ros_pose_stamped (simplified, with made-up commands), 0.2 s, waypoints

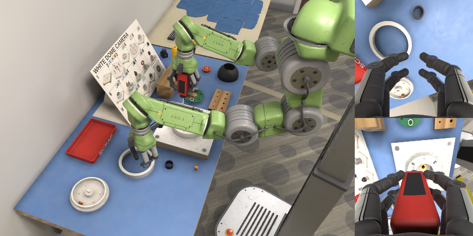R 492 88 209, 0 0 -100, -98 -22 0, 32, tips 19 -23 145, 18 25 145, -18 26 146, -18 -25 146. L 441 406 130, 0 0 -100, -96 28 0, 19, tips 18 18 146, 18 -18 146, -18 -18 146, -18 18 146. Base. Camera -27 900 1042, 38 -57 -72, -82 -57 2
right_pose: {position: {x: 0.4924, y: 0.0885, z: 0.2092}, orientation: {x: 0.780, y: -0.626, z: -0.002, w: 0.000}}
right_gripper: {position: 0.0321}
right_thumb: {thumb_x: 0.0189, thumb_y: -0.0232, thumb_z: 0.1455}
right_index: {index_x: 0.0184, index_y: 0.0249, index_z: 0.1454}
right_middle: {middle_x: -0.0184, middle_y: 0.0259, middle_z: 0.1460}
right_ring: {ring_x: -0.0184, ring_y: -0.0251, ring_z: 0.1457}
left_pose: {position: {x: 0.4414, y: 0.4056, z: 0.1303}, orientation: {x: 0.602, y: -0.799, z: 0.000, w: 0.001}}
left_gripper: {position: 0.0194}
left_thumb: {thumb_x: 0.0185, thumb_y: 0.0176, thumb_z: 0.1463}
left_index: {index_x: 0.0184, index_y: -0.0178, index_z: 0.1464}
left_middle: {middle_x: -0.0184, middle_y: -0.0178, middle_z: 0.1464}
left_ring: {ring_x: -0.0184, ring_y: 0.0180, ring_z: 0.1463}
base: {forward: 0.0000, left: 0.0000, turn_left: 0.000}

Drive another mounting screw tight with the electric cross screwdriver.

right_pose: {position: {x: 0.4925, y: 0.0884, z: 0.2099}, orientation: {x: 0.780, y: -0.626, z: -0.002, w: 0.000}}
right_gripper: {position: 0.0170}
right_thumb: {thumb_x: 0.0180, thumb_y: 0.0062, thumb_z: 0.1321}
right_index: {index_x: 0.0194, index_y: -0.0169, index_z: 0.1239}
right_middle: {middle_x: -0.0184, middle_y: -0.0176, middle_z: 0.1231}
right_ring: {ring_x: -0.0174, ring_y: 0.0171, ring_z: 0.1236}
left_pose: {position: {x: 0.4411, y: 0.4058, z: 0.1304}, orientation: {x: 0.602, y: -0.799, z: 0.000, w: 0.001}}
left_gripper: {position: 0.0204}
left_thumb: {thumb_x: 0.0185, thumb_y: 0.0177, thumb_z: 0.1462}
left_index: {index_x: 0.0184, index_y: -0.0186, index_z: 0.1466}
left_middle: {middle_x: -0.0184, middle_y: -0.0165, middle_z: 0.1464}
left_ring: {ring_x: -0.0184, ring_y: 0.0186, ring_z: 0.1463}
base: {forward: -0.0002, left: -0.0002, turn_left: 0.000}
